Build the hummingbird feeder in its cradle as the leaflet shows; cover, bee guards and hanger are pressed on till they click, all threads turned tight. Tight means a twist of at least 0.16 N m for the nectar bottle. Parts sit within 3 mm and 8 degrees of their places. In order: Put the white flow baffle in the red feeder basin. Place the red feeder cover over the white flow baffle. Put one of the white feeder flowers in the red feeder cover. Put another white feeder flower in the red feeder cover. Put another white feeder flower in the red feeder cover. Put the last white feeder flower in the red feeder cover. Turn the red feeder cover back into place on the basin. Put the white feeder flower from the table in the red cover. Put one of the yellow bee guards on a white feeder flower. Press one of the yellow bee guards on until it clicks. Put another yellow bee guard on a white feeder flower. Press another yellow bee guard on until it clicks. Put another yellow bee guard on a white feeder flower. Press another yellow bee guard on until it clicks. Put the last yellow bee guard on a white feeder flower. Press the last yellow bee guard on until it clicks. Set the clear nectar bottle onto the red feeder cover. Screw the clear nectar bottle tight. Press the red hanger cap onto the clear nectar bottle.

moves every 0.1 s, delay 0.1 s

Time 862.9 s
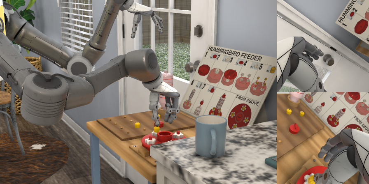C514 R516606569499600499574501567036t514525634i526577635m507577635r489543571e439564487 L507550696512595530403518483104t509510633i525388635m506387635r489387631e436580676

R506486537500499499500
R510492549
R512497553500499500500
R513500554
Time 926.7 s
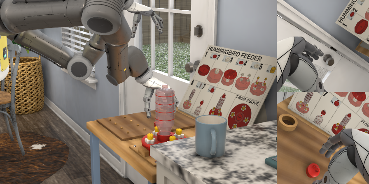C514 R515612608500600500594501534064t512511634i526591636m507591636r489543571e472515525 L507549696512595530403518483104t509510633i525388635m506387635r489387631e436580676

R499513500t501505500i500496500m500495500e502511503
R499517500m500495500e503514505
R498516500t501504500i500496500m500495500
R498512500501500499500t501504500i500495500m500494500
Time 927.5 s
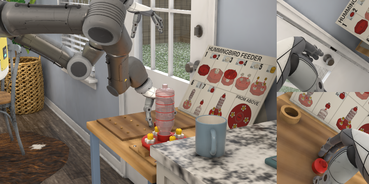C514 R515621608500600500594500534044t513520634i526581636m506579636r489543571e473522526 L507549696512595530403518483104t509510633i525388635m506387635r489387631e436580675

Rt501504500i500493499m500494499
Rt501504500i500494500m500495500
Rt501504500m500496500
Rt501504500i500496500m500496500
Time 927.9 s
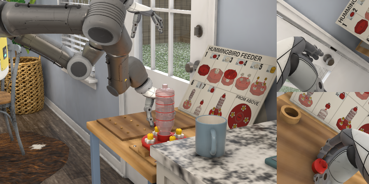C514 R515621608500600500594500534032t514524634i526573635m506572635r489543571e473522526 L507549696512595530403518483104t509510633i525388635m506387635r489387631e436580676

Rt501504500i500494500m500495500
Rt500501500i500499500m501500500
Rt501511497i499495498m500496498r500500499
Rt502525493i498489496m500491495r500500497
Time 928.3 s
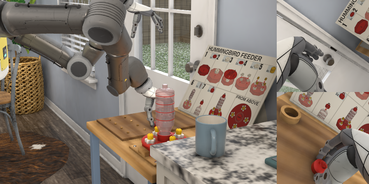C514 R515621608500600500594500534029t514525634i526570636m507570636r489543571e473522526 L507549696512595530403518483104t509510633i525388635m506387635r489387631e436580676

Rt504536487i497483494m499484493
Rt503533488i497482494r500500497
R499492500t503533488i497481494m499484494r500500497
R499482500t503533488r500500497
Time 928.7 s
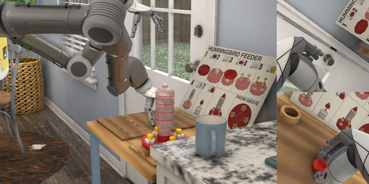C514 R515621608500600500594500534025t515529633i526570635m507569635r489543568e473522526 L507549696512595530403518483104t509510633i525388635m506387635r489387631e436580676

R499467499t503533488r500500497
R498454497t503533488r500501497e494463495
R498445494499499500500t503533487r500501497e491456494
R499443489t503533487r500501497e487455490
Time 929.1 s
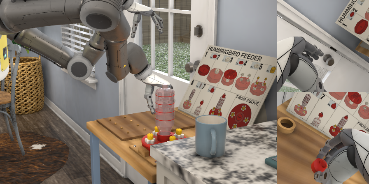C514 R515606607500600501594499534024t515528634i526570636m506568635r489544564e472512524 L507549696512595530403518483104t509510633i525388635m506387635r489387631e436580676

R499443482t503533487e482456484
R499446476t503533488r500501498e478459480
R499451469500499501500t503532488e474465475
R499455462t503532488i496481493r500502499e470470471
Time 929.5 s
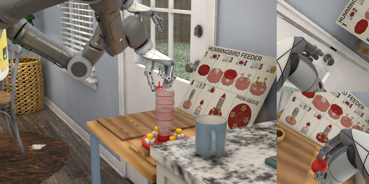C514 R515583599501600500594499535024t515529634i527570636m506568635r489545561e464494516 L507549696512595530403518483104t509510633i525388635m506387635r489387631e436580676

R498463455t503533488e468477469
R498469450499499500500t503533488e466483466
R499476447t503533488e466490466
R499482444t503533488e466496468
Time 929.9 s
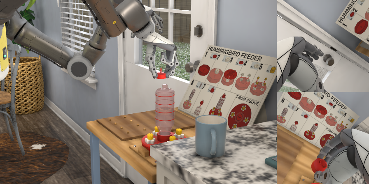C514 R515569580501600500593499536024t515529634i525570636m506568635r489547560e450484501 L507549696512595530403518483104t509510633i525388635m506387635r489387631e436580676

R499488447t503533488e468506468
R499493452500499500500t502533488e473511472
R499497463t502533488
R499498475t502532488
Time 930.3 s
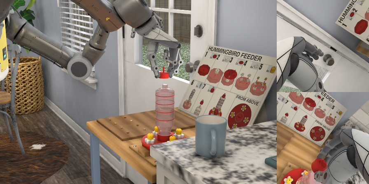C514 R516565558500600501593499537024t515529634i525570636m506568635r489547560e436486486 L507549696512595530403518483104t509510633i525388635m506387635r489387631e436580676

R499499488t502533488
Rt502533488
Rt502533488
Rt502532488
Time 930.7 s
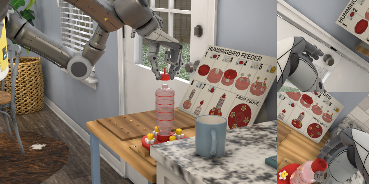C514 R516565553500600500593500537024t515529634i525570636m506568635r489547560e432487483 L507549696512595530403518483104t509510633i525388635m506387635r489387631e436580676

Rt502532488
Rt502532488
R498498501t502532488
R497498502t502532488
Rt501532488
Rt501532488
